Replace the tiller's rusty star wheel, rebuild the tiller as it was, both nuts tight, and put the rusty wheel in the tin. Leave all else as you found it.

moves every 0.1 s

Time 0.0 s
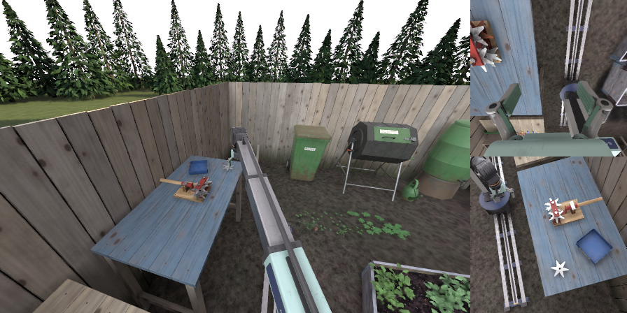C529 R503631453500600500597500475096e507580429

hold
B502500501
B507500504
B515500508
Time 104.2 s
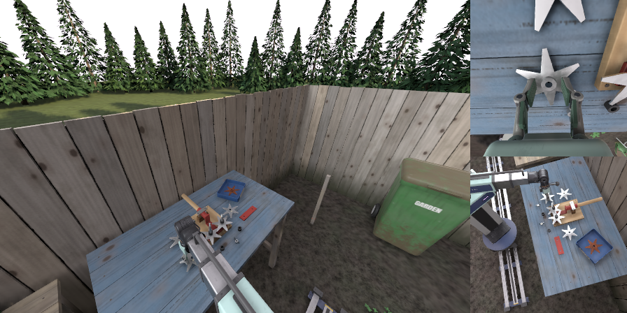C529 R444702361500600500569500572046e460643342

R500500500500500500460
R500500500500500500467
hold
hold
R500497500
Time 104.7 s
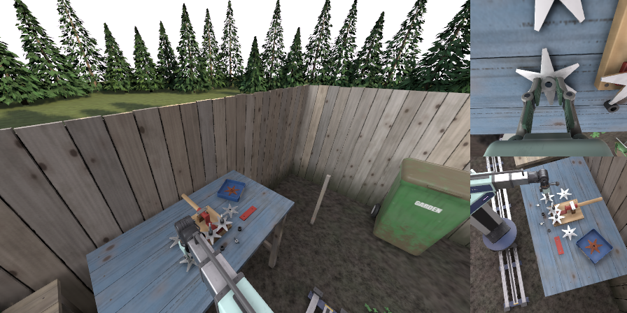C529 R444702361500600500569500572027e460643342

R500480500
R500459500
R500442500
R501434501
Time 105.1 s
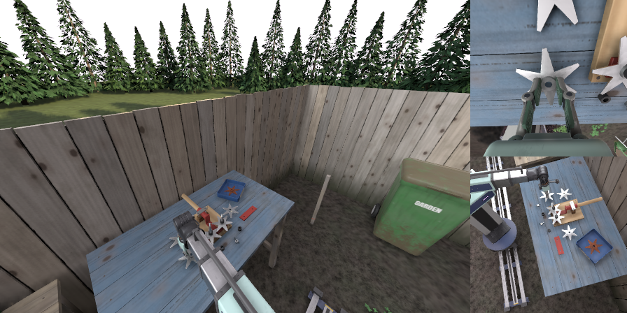C529 R444693361500600500569500572027e460635342

R505434507
R511438515
R521451528
R529465540
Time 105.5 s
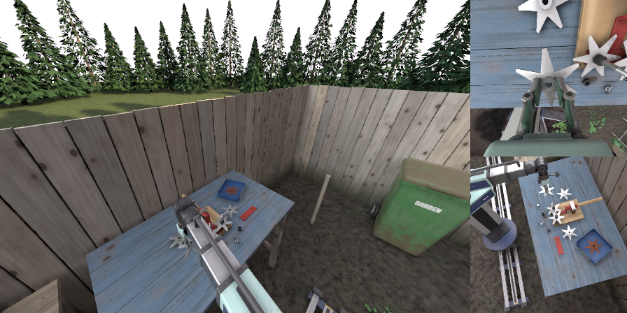C529 R447674365500600500569500572027e462619345

R536478549
R538487553
R538494554
R536500550
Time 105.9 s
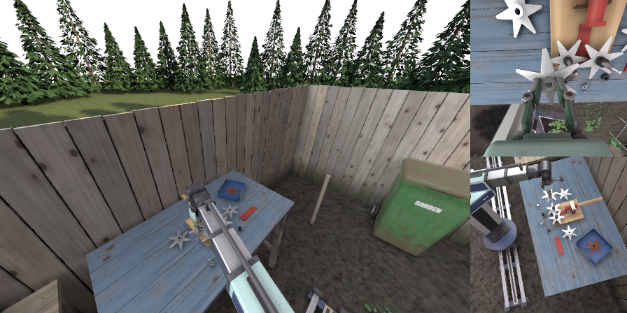C529 R458668380500600500569501572027e471614359

R526502537
R515502521
hold
R502500502
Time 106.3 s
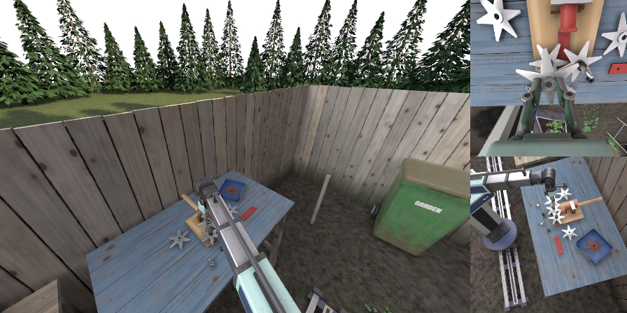C529 R464669389500600500569500572027e476615368

hold
hold
R500504500
R500510500
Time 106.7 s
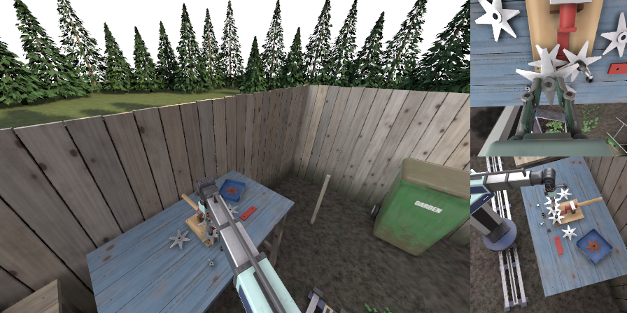C529 R464670389500600500569500572027e476615368

R500515500
R500518500
R500519499
R500517499
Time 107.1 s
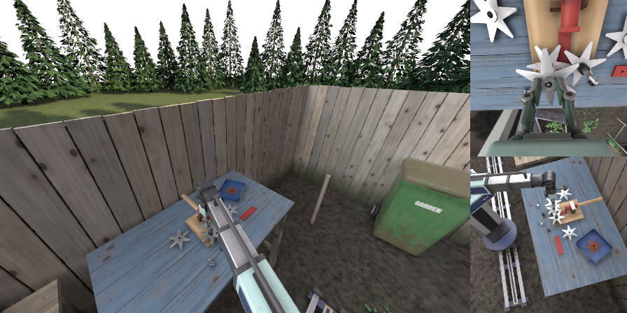C529 R464675389500600500569500572027e476619367

R500512499
R500507500
hold
hold
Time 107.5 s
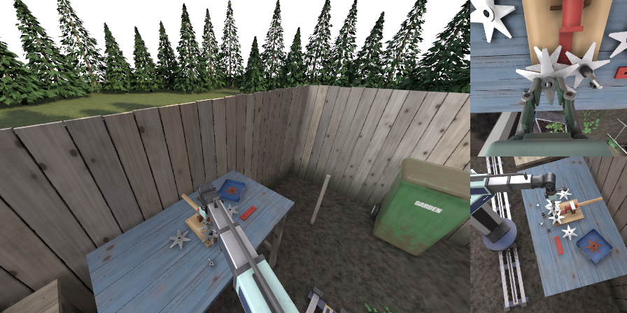C529 R464678389500600500569500572027e476622367

hold
hold
R500509500
R500518500
R500526500
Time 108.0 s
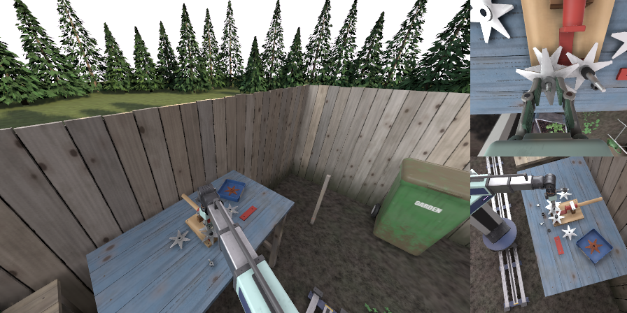C529 R464681389500600500569500572027e476624367

R500528500
R500522500
R500514499
R500507500
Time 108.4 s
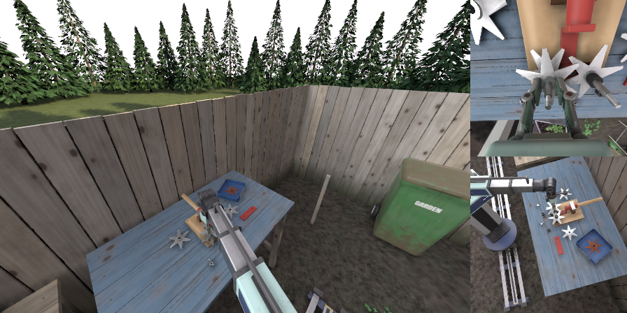C529 R464688389500600500569500572027e476630367

hold
R500501500
hold
hold
R500501500500500500519
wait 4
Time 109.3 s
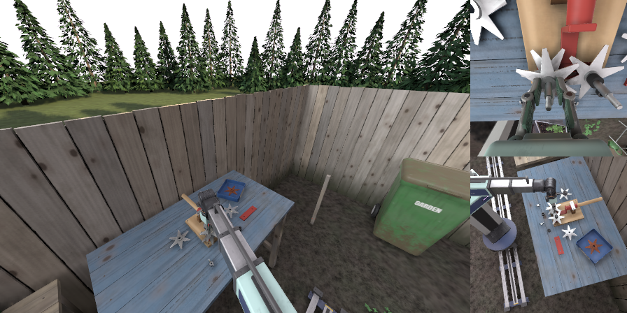C529 R464688389500600500569500572031e476631367

hold
hold
hold
R501490499
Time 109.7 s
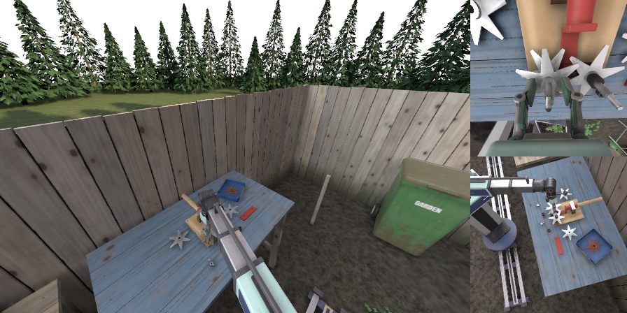C529 R464688389500600500569500572046e476631367

R502472498
R509462492
R520466482
R531482472499500500496
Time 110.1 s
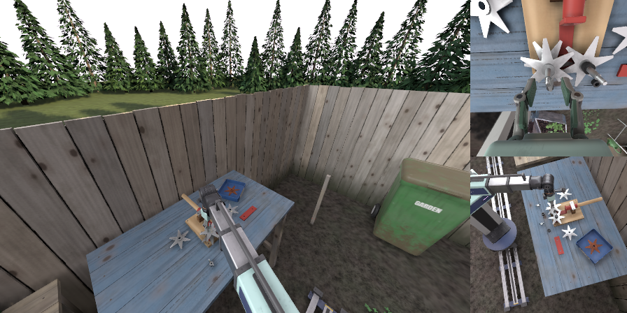C529 R468678386500600500569500572046e478624365

R538501465
R537520465
R532537470500500500500
R523546479
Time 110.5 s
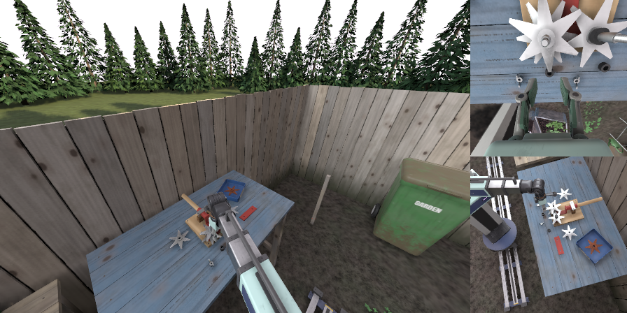C529 R479684376500600499569501572042e489626355

R513551488
R506543494
R502529498
hold
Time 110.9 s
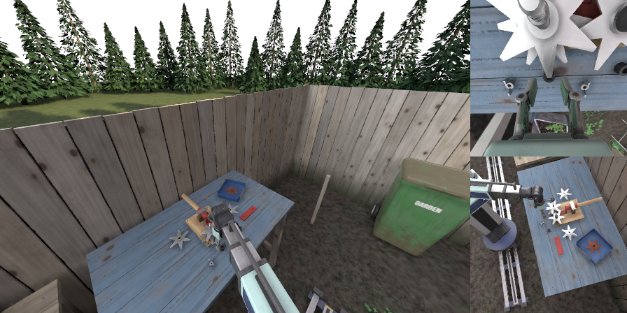C529 R481697374500600500569501572042e492638352

hold
hold
hold
hold
R500512500
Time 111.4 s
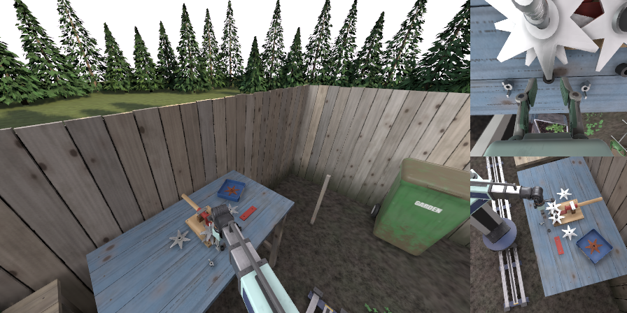C529 R481698374500600500569500572042e492639352

R499523500
R499524500
R499517500
R500509500
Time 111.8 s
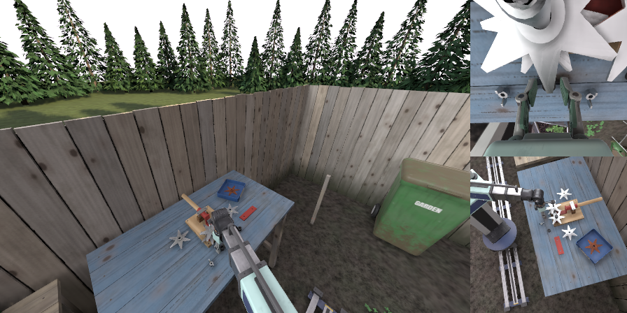C529 R481704374500600500569501572042e492644352

hold
hold
R500500500500500500460
R500500500500500500460
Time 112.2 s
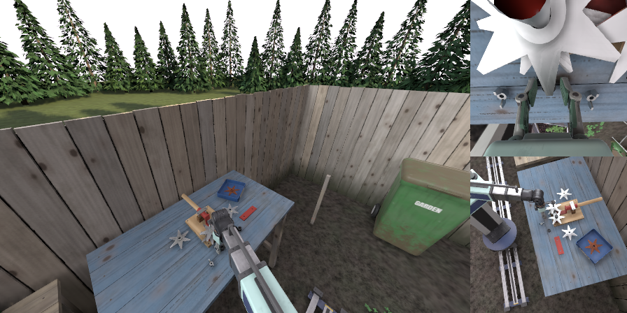C529 R481705374500600500569501572042e492645352

R500500500500500500460
R500500500500500500460
hold
hold
R500496500
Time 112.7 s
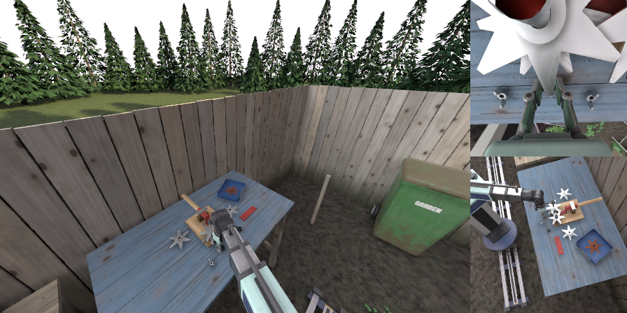C529 R481705374500600500569501572023e492645352

R500478500
R500457500
R500440500
R500432501
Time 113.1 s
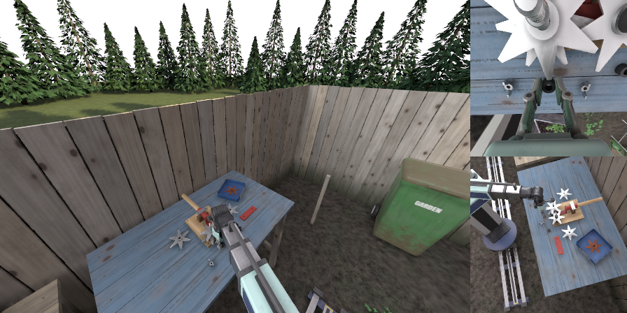C529 R481695374500600500569500572023e492637352

R496431505
R489433510
R476444521
R465459531
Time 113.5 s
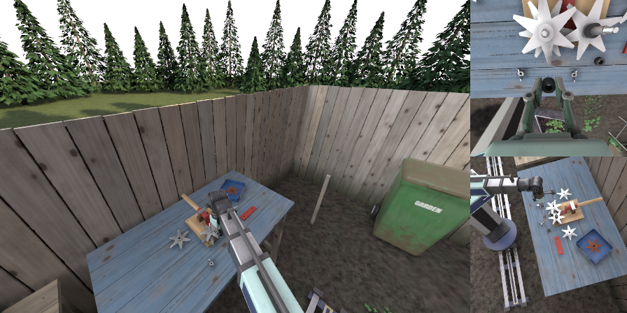C529 R478674377500600500569500572023e489620354

R458481538
R458499538
R469506528
hold
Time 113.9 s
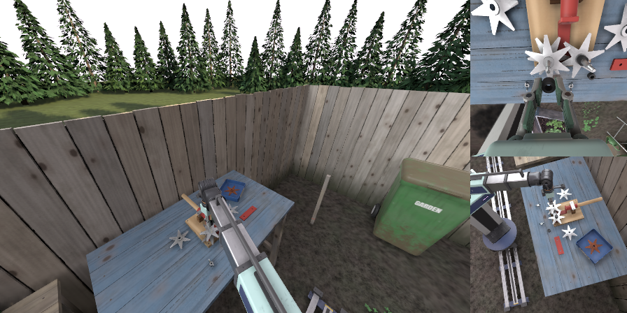C529 R466670388500600499569500572023e478616366

hold
hold
hold
hold
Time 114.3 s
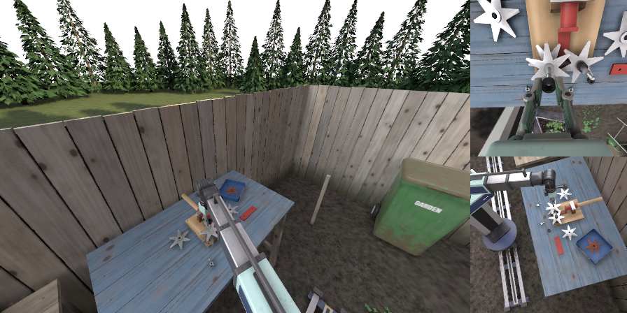C529 R464671389500600500569501572023e476616368

R500506500
R500511500
R500517500
R500519500
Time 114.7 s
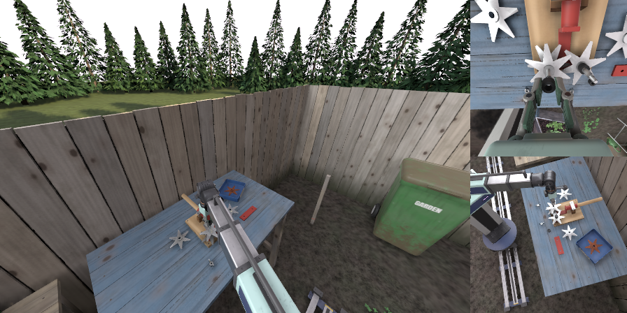C529 R464674389500600500569501572023e476619368

R500519500
R500517500
R500513500
hold
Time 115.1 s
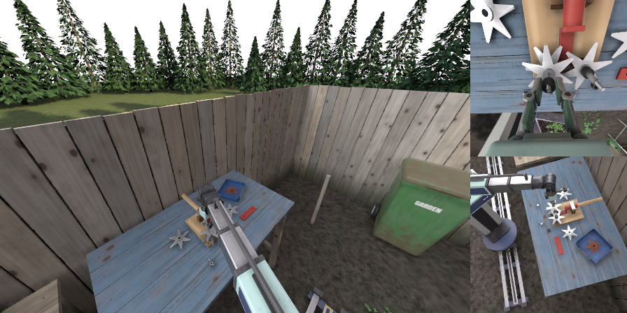C529 R464679389500600500569501572023e476623368

hold
hold
hold
R500511500
R500520500
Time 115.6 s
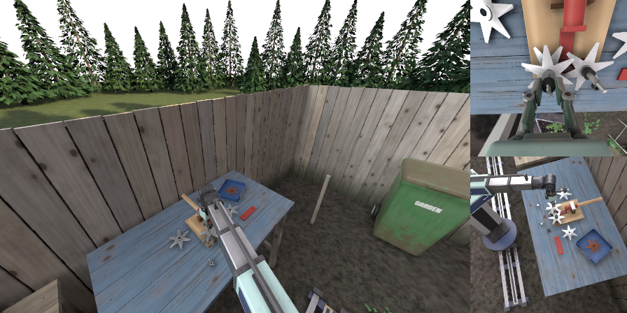C529 R464681389500600500569501572023e476624368

R500522500
R500516500
R500508500
hold
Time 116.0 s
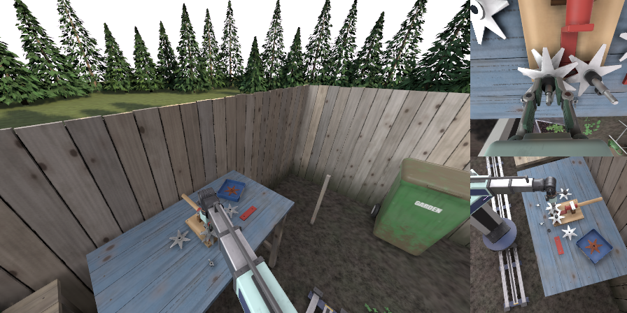C529 R464686389500600500569501572023e476629367

hold
hold
R500501500500500500519
hold
hold
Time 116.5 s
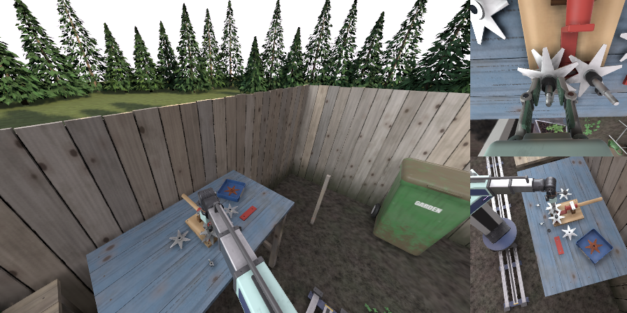C529 R464686389500600500569501572040e476630367

hold
R500496500500500500504
R500479500
R501458501
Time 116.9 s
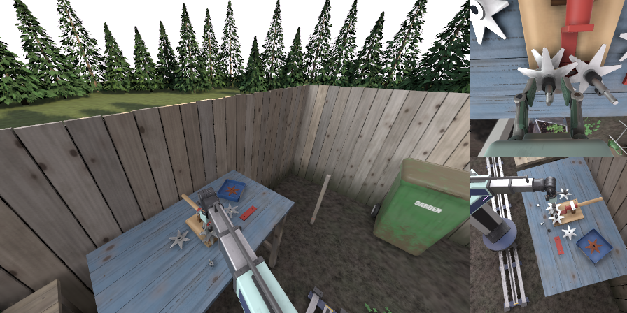C529 R464685389500600500569501572046e476628367

R502442504
R505440509
R512459523
R520484538
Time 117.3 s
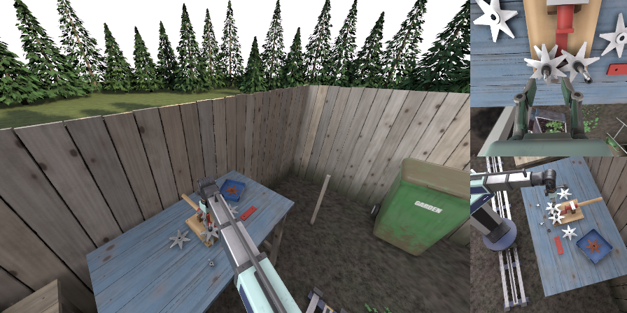C529 R466668392500600500569500572046e477614370

R526509549
R528523554
R529530555
R529533555
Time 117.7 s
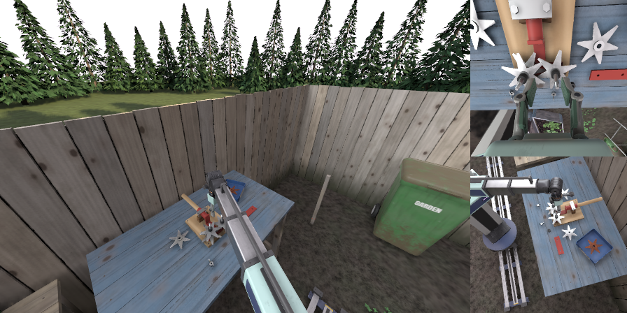C529 R474672407500600499569501572046e484617385

R529534555
R529534555
R529534554
R527536553
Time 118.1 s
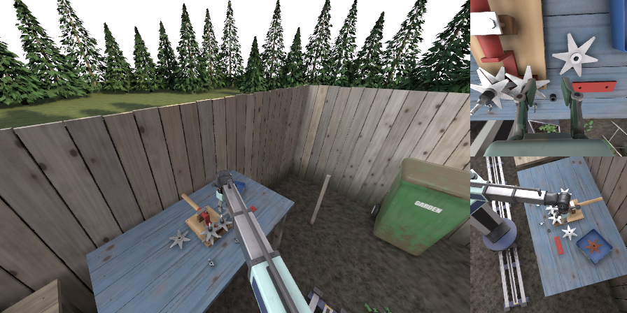C529 R483683424500600499569501572046e491626401

R524541546
R519544537
R513536523
R507521512
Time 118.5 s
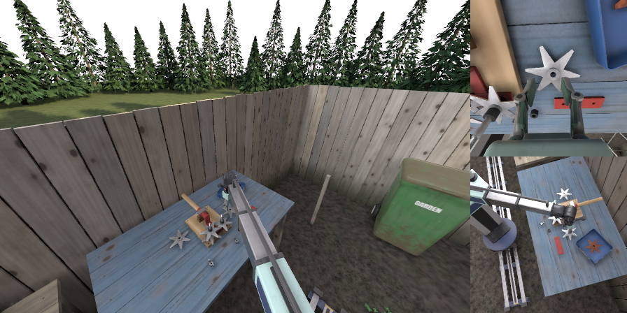C529 R489695437500600499569501572046e496637413

hold
R501502501
hold
hold
